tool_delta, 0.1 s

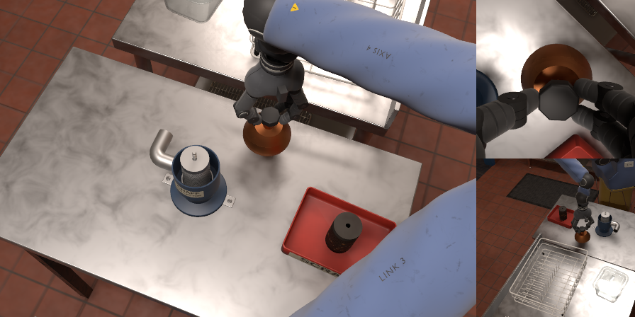R 83 919 555, 0 100 0, 96 0 29, 32, tips 0 -27 176, 15 28 178, -15 28 178. Camera 1918, 2 90 44, 100 -2 0

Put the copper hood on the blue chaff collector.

R500497458500500498485t500528489i500478492m500478492
